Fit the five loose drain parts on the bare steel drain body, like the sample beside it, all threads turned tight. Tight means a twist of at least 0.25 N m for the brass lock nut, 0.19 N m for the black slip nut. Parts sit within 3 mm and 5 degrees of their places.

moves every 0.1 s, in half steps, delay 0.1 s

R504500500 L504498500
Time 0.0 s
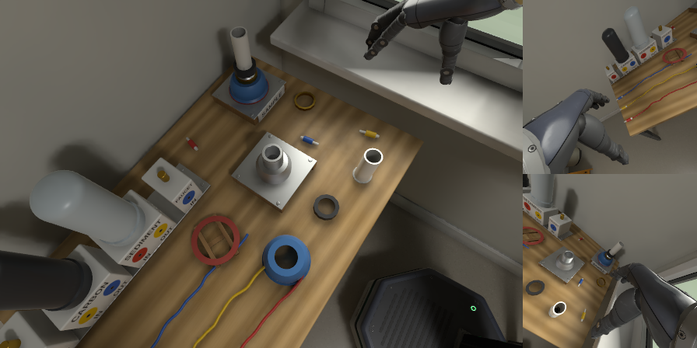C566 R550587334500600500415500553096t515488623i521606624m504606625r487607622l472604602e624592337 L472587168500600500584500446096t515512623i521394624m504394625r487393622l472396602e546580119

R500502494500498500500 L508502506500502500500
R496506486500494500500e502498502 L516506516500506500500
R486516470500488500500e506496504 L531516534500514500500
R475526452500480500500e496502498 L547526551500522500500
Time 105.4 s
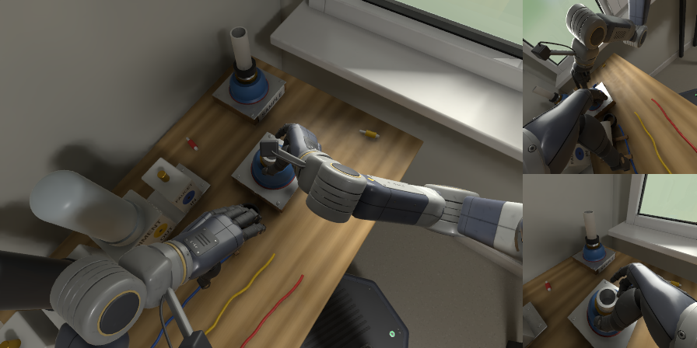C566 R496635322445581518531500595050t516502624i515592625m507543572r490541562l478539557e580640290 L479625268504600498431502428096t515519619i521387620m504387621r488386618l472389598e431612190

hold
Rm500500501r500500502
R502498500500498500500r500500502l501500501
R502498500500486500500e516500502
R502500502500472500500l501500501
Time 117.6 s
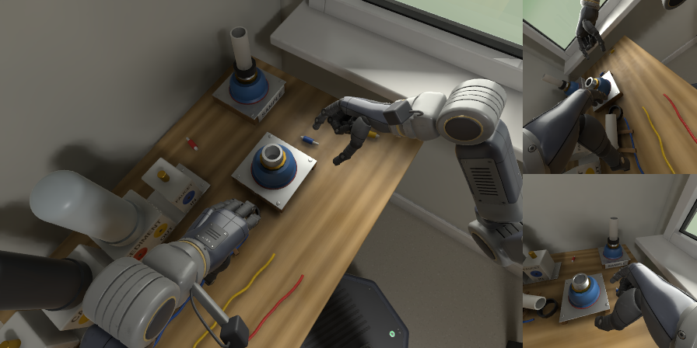C566 R524625322446581478462500593049t515503624i515591626m507543575r490541566l479539560e604642278 L478628273487599500449493414096t515519619i521387620m504387621r488386618l472389598e428609198

L500510518502470522500
L500510518502472522500
L500510518504472524500
L500510520504472524500
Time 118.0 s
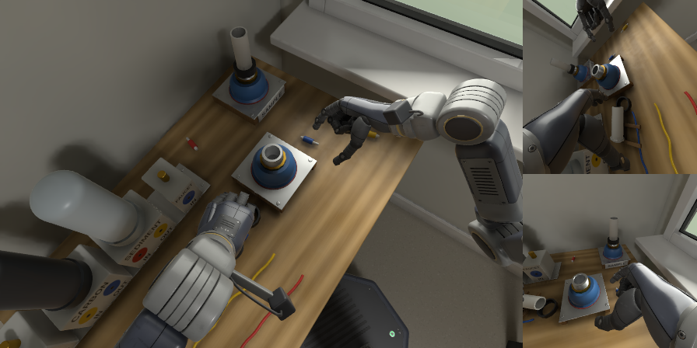C566 R524625322446581478462500593049t515503624i515591626m507543575r490541566l479539560e604642278 L477630277470595497471488405096t515519619i521387620m504387621r488386618l472389598e426605212

L500510520502470522500
L500510520502470522500
L500512518502472524500e519484584
L500512518502472524500e517466584
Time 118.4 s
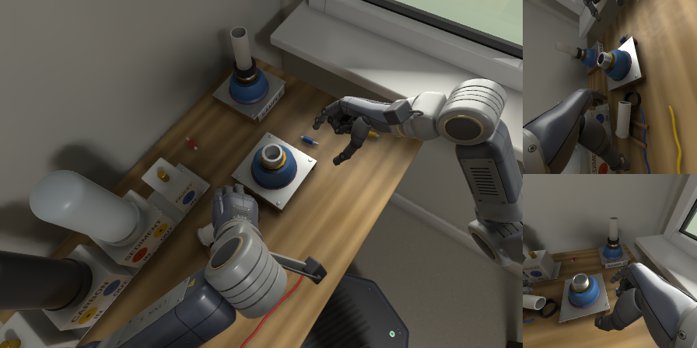C566 R524625322446581478462500593049t515503624i515591626m507543575r490541566l479539560e604642278 L476632281456589491495487401096t515519619i521387620m504387621r488386618l472389598e430603231

L498512520502472524500e519450586
L498510520502472522500e525450582
L498512520502472522500e531434582
L498512518502470522500e539410585
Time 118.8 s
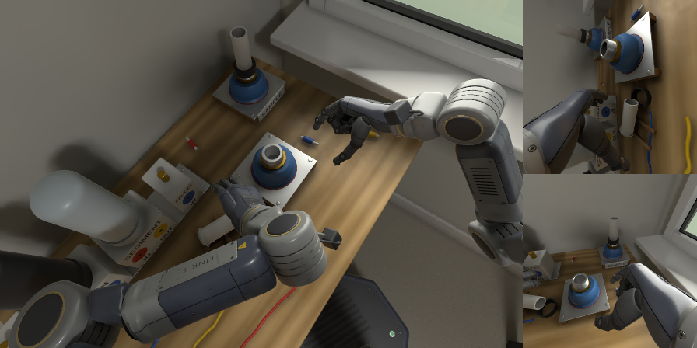C566 R524625322446581478462500593049t515503624i515591626m507543575r490541566l479539560e605642278 L475634285445582483515490402096t515519619i521387620m504387621r488386618l472389598e433595244

L498512518502470522500e553406583
L498512520502472522500e561420573
L498510520502472522500e561438561
L498508516502478516500e555460543
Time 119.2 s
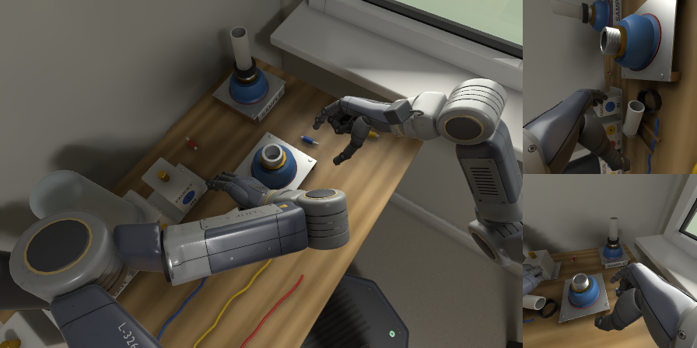C566 R524625323446581478462500593049t515503624i515591626m507543575r490541566l479539560e605642278 L474637290436571469540497409096t515519619i521387620m504387621r488386618l472389598e448573265

L498504510502484512500e538476527
L498502502502492506500e522490514
hold
hold
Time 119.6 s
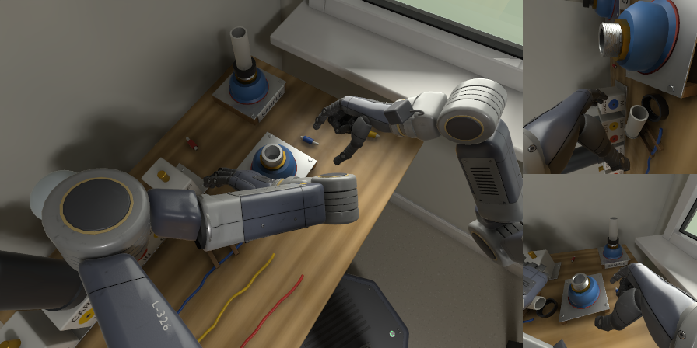C566 R524625323446581478462500593049t515503624i515591626m507543575r490541566l479539560e604642277 L474638292434566464550502413096t515519619i521387620m504387621r488386618l472389598e454570268

hold
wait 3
L500500496
hold
hold
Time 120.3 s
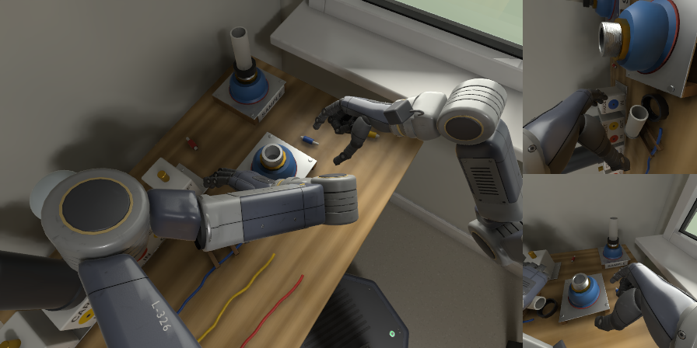C566 R524625323446581478462500593049t515503624i515591626m507543575r490541566l479539560e605642278 L474638292434566464549502413096t515519619i521387620m504387621r488386618l472389598e453570268

hold
Li500501500
Lt500498501i501502502m501501501r500509502l500501501
Lt500496502i502504503m501503502r500542499l502522509
Lt500494503i502506503m502506503r501568474l505555503
Lt500495503i502506503m502506503r502560455l507568475
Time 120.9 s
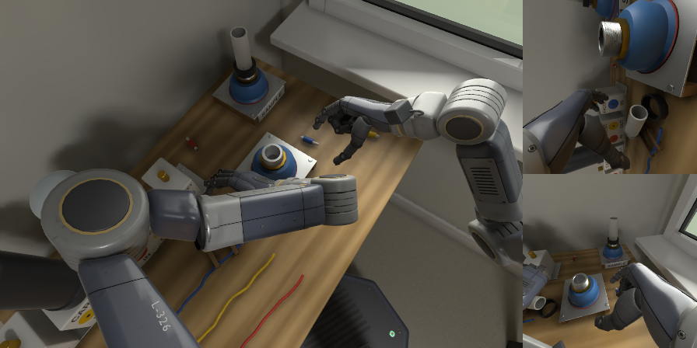C566 R524625323446581478462500593049t515503624i515591626m507543575r490541566l479539560e605642278 L474638292434566464550502413096t515516621i523391623m505389623r488430615l474415607e453570268

Lr502530452l505547456
Lt500498501r501506472l502517461
Lr501500489
Ll500499494
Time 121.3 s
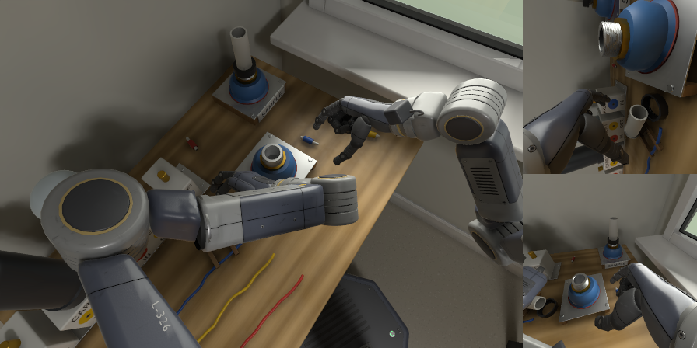C566 R524625323446581478462500593049t515503624i515591626m507543575r490541566l479539560e605642278 L474638292434566464550502413096t515513623i524394624m506393625r490460568l478462563e453570268

L500504498t500492501i500512501m500509500r500500498
L498510498t500488501i500515501m500512500r500500499e508498504
L498524498t500488501i500513500m500512500l501500499e512490508
L498538498500502500500t500489501i500511500m500512500e520496512
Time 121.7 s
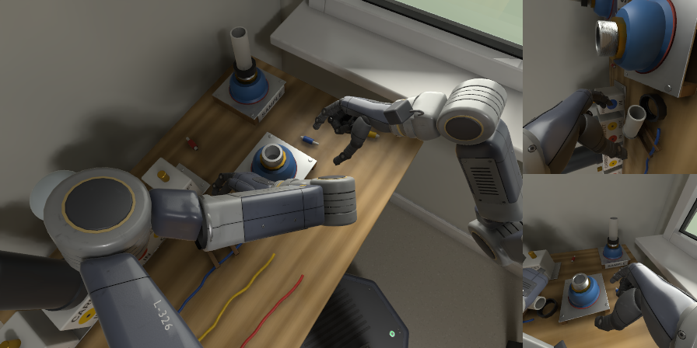C566 R524625322446581478462500593049t515503624i515591626m507543575r490541566l479539560e604642277 L474641292434566464550502413080t515502624i524409625m506405625r490460566l478461560e455569269

L498546498t500493500i500506500m500512500e524500514
L498548498t500494500i500506500m500511500e520510512
L500540498t500493499i500511500m500512500e512516508
L500530498t500490500i500512500m500512500
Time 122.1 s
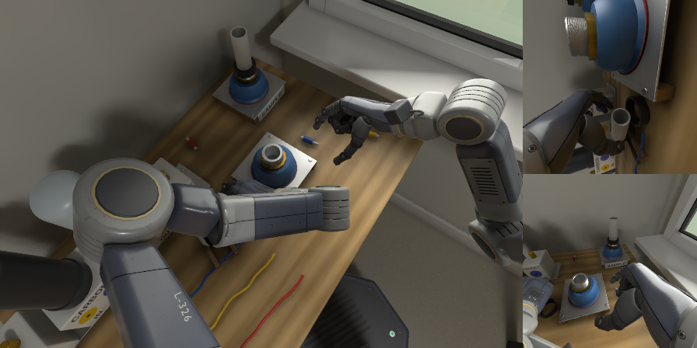C566 R524625323446581478462500593049t515503624i515591626m507543575r490541566l479539560e604642277 L473651292434566464549502413059t515493624i524418625m506419625r490460566l479461560e459571272

L500516498t500489500i500512500m500512500
Lt500489500i500512500m500512500
Lt500490500i500505500m500505500
Lt500490500i500505500m500505500
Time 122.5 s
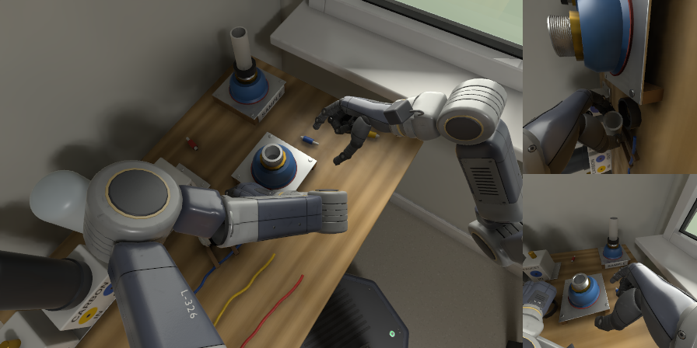C566 R524625323446581478462500593049t515503624i515591626m507543575r490541566l479539560e604642277 L473653292434566464549502413034t515481625i524432626m506432626r490460566l479461560e459573272

Lt500499500i500501500m500502499
Lt500496499i499504499m500505498r500500498l500500498
Lt501491498i499506498m500507497r500500497l500500497
L500492498i499504499r500500497l501500497
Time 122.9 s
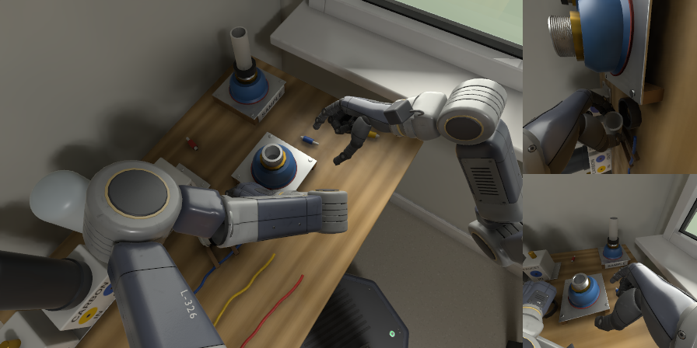C566 R524625323446581478462500593049t515503624i515591626m507543575r490541566l479539560e604642277 L473653292434566464549502413033t515481625i523434625m506433625r490460564l479461558e459573272

L500482498t501487497i500506499m500508498r500500497l501499497
L500464498r500500497
L500448498r500500497l500500498
L500446496504500496500t500488498r500500497l500500498e484458488
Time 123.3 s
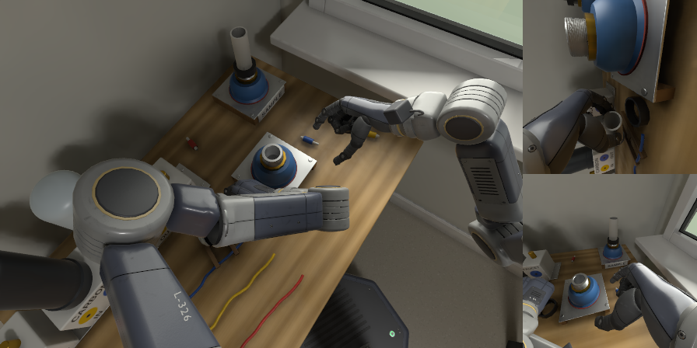C566 R524625323446581478462500593049t515503624i515591626m507543575r490541566l479539560e604642277 L473646292434566465549502413032t516480624i524434625m507433626r490460561l479460555e458568271

L498458496508500486500
L498470496514500478500r500499497l500499498
L496478496516500472500
L496482496518500470500
